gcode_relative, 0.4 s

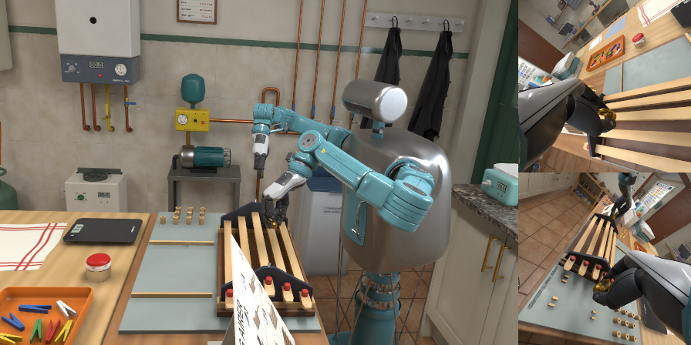R 466 -97 1051, 0 0 -100, 33 94 0, 7, tips 16 32 124, 15 62 125, 7 45 63. L 499 302 1051, 0 0 -100, -87 -49 0, 6, tips 15 -33 124, 15 -63 125, 7 -45 63. Base. Camera 739 1296 1516, -18 -93 -31, -98 17 6

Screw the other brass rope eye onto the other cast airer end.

T1 G91 G1 X0.0 Y0.0 Z0.0 A0.0 B0.0 C0.0 S0.0
T2 G91 G1 X0.0 Y0.0 Z0.0 A0.0 B0.0 C0.0 S0.0
M100 (base) 18.4 66.5 -0.1
